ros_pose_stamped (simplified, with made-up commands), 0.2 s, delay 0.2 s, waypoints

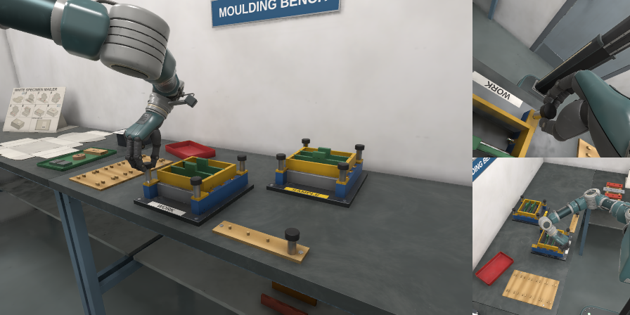R 415 -219 108, -4 5 -100, -100 0 4, 20, tips 15 27 124, 23 63 125, 6 62 125, -10 43 56, -22 42 51. Base. Camera -40 -820 347, 79 54 -30, 56 -83 -3
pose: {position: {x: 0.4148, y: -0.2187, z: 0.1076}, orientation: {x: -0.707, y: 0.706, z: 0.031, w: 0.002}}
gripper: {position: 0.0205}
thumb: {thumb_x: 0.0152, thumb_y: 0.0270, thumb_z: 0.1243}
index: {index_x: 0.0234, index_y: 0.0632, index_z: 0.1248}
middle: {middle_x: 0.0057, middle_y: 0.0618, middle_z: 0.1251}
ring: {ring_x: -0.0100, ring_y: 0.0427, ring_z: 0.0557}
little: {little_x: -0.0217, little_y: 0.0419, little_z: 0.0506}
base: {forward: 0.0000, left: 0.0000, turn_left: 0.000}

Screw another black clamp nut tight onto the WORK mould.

pose: {position: {x: 0.4143, y: -0.2180, z: 0.1030}, orientation: {x: -0.634, y: 0.773, z: 0.026, w: -0.003}}
gripper: {position: 0.0054}
thumb: {thumb_x: 0.0162, thumb_y: 0.0404, thumb_z: 0.1202}
index: {index_x: 0.0225, index_y: 0.0571, index_z: 0.1229}
middle: {middle_x: 0.0055, middle_y: 0.0549, middle_z: 0.1222}
ring: {ring_x: -0.0101, ring_y: 0.0429, ring_z: 0.0554}
little: {little_x: -0.0213, little_y: 0.0419, little_z: 0.0506}
base: {forward: -0.0001, left: 0.0000, turn_left: 0.001}
